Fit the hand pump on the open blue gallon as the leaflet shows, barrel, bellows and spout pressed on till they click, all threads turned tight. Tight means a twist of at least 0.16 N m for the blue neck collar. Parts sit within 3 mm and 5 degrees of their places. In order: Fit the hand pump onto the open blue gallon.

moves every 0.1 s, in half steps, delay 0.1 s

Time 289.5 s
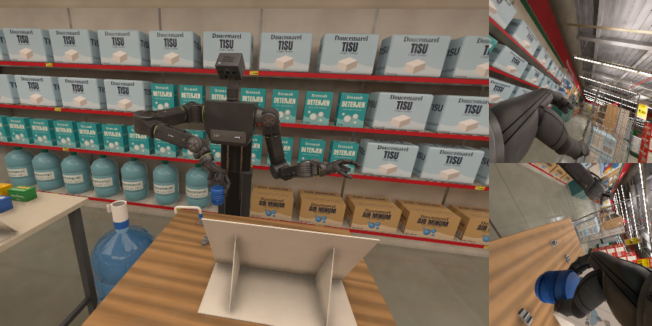C518 R473598463497590458600501493048t513511605i520570605m505571605r491535547l482535543e387541510 L619577479573517433435548441060t513497605i520424605m506424606r492466555l483468550e554608563

R352494492e416476575
R349498494e424480576
R349500494500502502500e430494581
R349498494e438502580
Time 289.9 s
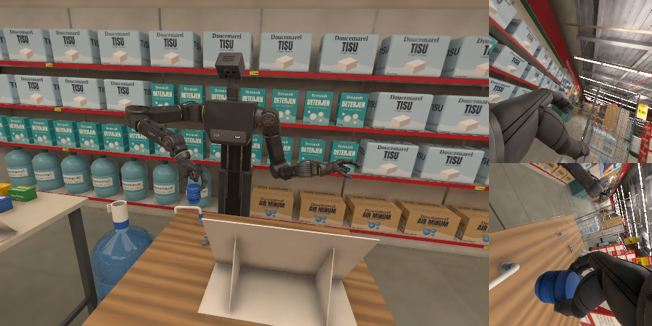C518 R446597461496590458600501493048t513511605i520570605m505571605r491535547l482535543e370536526 L618577479573517434435548441060t513497605i520424605m506424606r492466555l483468550e554608563

R351498494
R351500494
R351500496502500502500
R350498500
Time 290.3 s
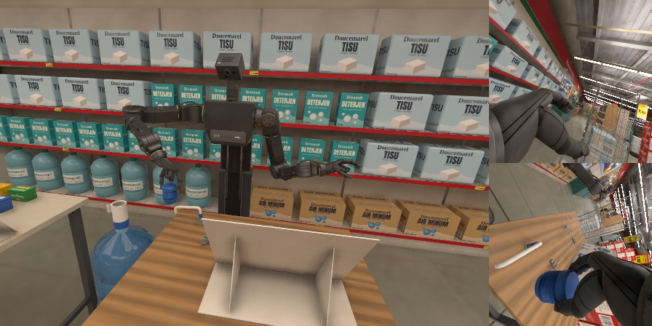C518 R425597460496590457600501493048t513511605i520570605m505571605r491535547l482535543e363538535 L618577479573517434435548441060t513497605i520424605m506424606r492466555l483468550e554608563

R352498505
R353496509e478504553
R354494515e481500548
R355492523500500502500e483496548
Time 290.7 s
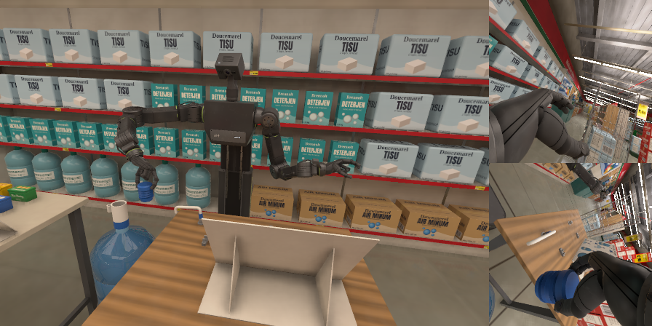C518 R398597460495591458600502493048t513511605i520570605m505571605r491535547l482535543e358540547 L618577479573517433435548441060t513497605i520424605m506424606r492466555l483468550e554608563

R358492532e483494546
R367498537
R383510539
R418524533500500502500
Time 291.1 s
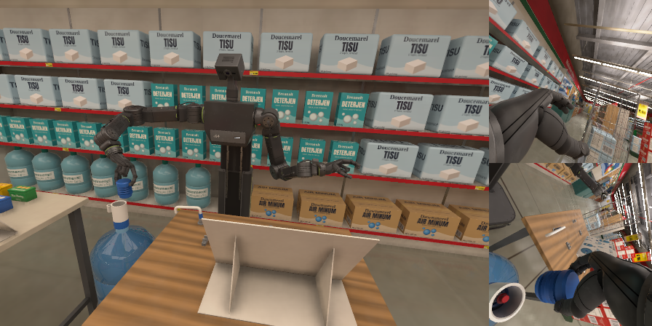C518 R378596465495590458600502493048t513511605i520570605m505571605r491535547l482535543e356539553 L618577479573517434435548441060t513497605i520424605m506424606r492466555l483468550e554608562

R450534521
R478528511
hold
hold
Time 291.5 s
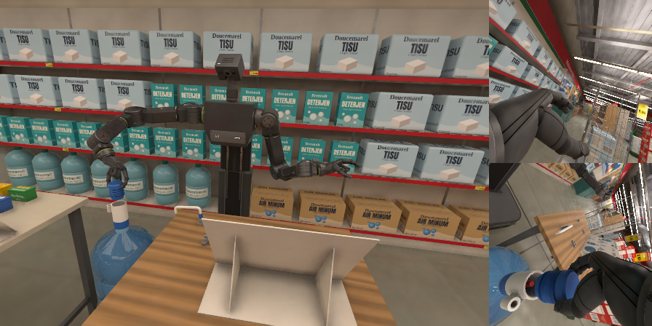C518 R370601468495590458600503493048t513511605i520570605m505571605r491535547l482535543e355541556 L618577479573517434435548441060t513497605i520424605m506424606r492466555l483468550e554609562

hold
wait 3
R504498501
hold
hold
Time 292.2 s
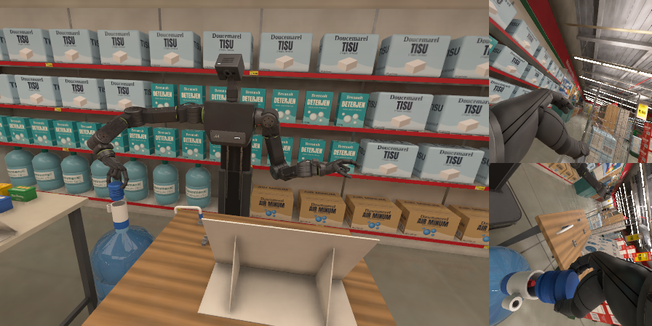C518 R370601468494590458600503493048t513511605i520570605m505571605r491535547l482535543e355541556 L618577479573517434435548441060t513497605i520424605m506424606r492466555l483468550e554609562

hold
hold
R504508503498500500500
R506518503
R506524503
